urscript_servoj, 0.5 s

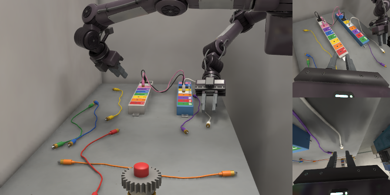R joints 66 37 -105 112 -27 3 -127, 308 83 50, -17 76 -63, -98 -18 6, 27. L joints 93 18 -124 32 -66 74 9, 625 164 169, -18 -69 -70, -97 26 0, 27. Torso joints 792. Base. Camera -12 1230 437, 43 -86 -28, -90 -44 -1
servoj([1.1471, 0.6518, -1.8371, 1.9477, -0.4631, 0.0525, -2.2231]) # right
rq_move(192) # right
servoj([1.6175, 0.3216, -2.1579, 0.5624, -1.1465, 1.2984, 0.1528]) # left
rq_move(193) # left
set_torso([0.792])
set_base([0.000, 0.000, 0.0000])

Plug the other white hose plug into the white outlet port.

servoj([1.1263, 0.6325, -1.8576, 1.9297, -0.4230, 0.0471, -2.3140]) # right
servoj([1.6172, 0.3209, -2.1593, 0.5613, -1.1452, 1.3000, 0.1535]) # left
set_base([0.000, 0.000, -0.0004])
